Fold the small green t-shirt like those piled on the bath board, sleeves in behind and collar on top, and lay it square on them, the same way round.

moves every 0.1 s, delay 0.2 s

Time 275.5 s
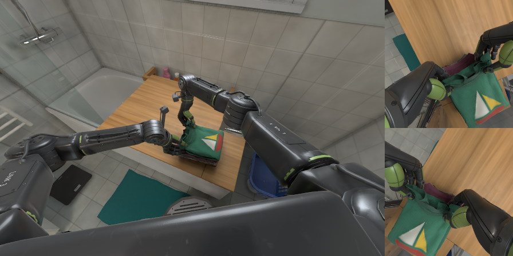C555 R498640350554567448428568513005t517537624i521557625m504557625r487552622l472554609e538576317 L490640325580560504559424472003t513462623i521444625m504443624r487449622l472447609e400582284 E492555

R500500498 L499502499499500496500
R500500498501500501500 L499501500499500496500
R500500499 L499500500
R501500499 L500500499500501499500
hold
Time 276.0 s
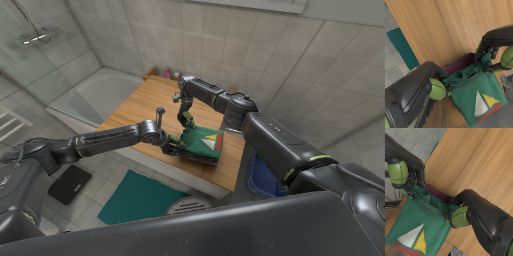C555 R498641350553568449427567513005t517537624i521557625m504557625r487552622l472554609e538576317 L490641325584554502553419474003t513462623i521445625m504443624r487449622l472447609e398583282 E492555

R501499498
Lt503488496i499508497m501503499
Lt502493498i499506498m501502500
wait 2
Ri499490497
Rt500511496i500493498m500498499r500502500l500502500 Lt502495499i500503499m500501499r500498500l500497500
R502498499t499503499i500499499m500501500r500506500l500506500 L501498499t502500500i500498500m499498500r500493500l500494500
R502497499500500501500t498494500i500505499m500505500r500511500l500509500 L501497498t501506501i500493500m499495500r501492499l500489500
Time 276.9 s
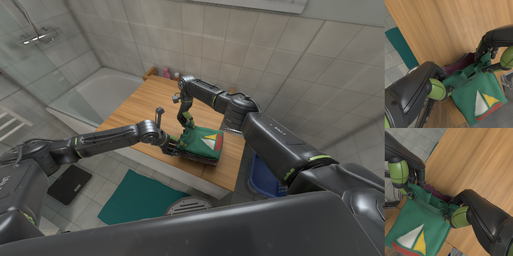C555 R498641350553568449427567514005t517537624i521558626m504557625r487552622l472554609e538576317 L490642325584554502553419474004t514463624i521445625m505443625r487449622l472447609e397583282 E492555

R502496499t498493501i500505500m500505500r501509500 Lt501506501i500493500m500494501r501492499
R503497498t498492500i500506500m500506500r501507500l500507500 L501497499500499501500t501508500i500493500m500494500r500492500l500492500
R503497498t499494500i500505500r500504500l500506500 L501497499t500505500i500495500m500493500r500493501l500494500
R502497498t500495500i500505500m500505500r500505500l500507500 L501497499500500501500t500504500i500496500m500492500r500493501l500495500
R502496499 L501498498t500503500i500497500m500492500r500495500l500496500
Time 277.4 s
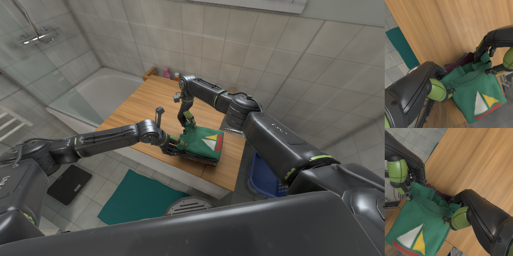C555 R499641350552568449426566514021t515529624i521565625m504565625r488564622l472565609e540576318 L490640325584555502553419474020t515471624i521436625m504436625r488437621l472434609e397583282 E492555

R502496499t500496500i500504500m500504500r500505500l500505500 L501498498t500505500i500496500m500491501r500495500l500495500
R502497499500500501500m500503500 L501498498501500501500t500504500m500491501
R502497498t500496500i500504500m500504500r500504500l501504500 L501498498t500504500i500496500m500490501r500496500l500496500
R503497498i500502500 L501498499500500501500t500503500l500497500
Rt500497500i500502500m500503500r500503500l500503500 L501498499500500501500t500503500i500497500m500493501r500497500l500497500
